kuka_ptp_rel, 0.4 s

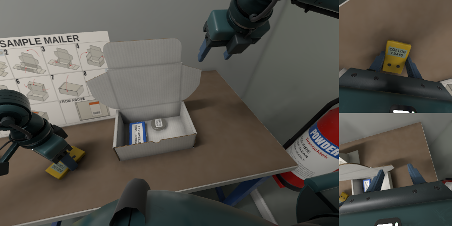R joints 118 56 -88 123 -96 89 -113, 456 -209 1048, 60 -1 -80, -1 -100 0, 64. L joints 113 60 -123 126 -88 73 26, 362 244 812, 0 0 -100, 59 81 0, 55. Torso joints 275. Base. Head -11 45. Camera 109 -16 1206, 70 -14 -70, -20 -98 0

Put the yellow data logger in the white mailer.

L: PTP_REL {A1 4.27, A2 1.09, A3 3.66, A4 0.12, A5 5.70, A6 5.39, A7 -1.47}
L: GRIP(40.6)
